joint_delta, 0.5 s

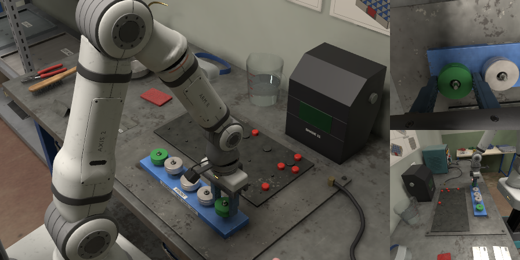R joints 12 14 139 0 27 -6, 392 -69 972, 1 0 -100, 11 99 0, 48. Torso joints 559. Base. Camera -208 -612 1823, 55 57 -61, 69 -72 -5

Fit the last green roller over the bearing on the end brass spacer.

R500496497500507500515
